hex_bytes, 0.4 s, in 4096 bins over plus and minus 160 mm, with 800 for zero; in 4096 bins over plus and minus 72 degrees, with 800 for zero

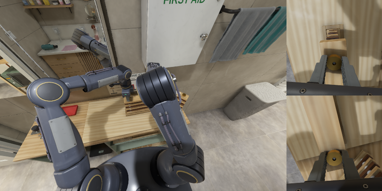R 59 541 471, 0 100 0, -3 0 100, 27. L -108 541 436, 0 100 0, -3 0 100, 25. Base. Camera 744, 0 76 65, 100 0 0

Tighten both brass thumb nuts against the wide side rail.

8008017F47FF8019AC9EB8017F78027FF8009A7AC1800800800
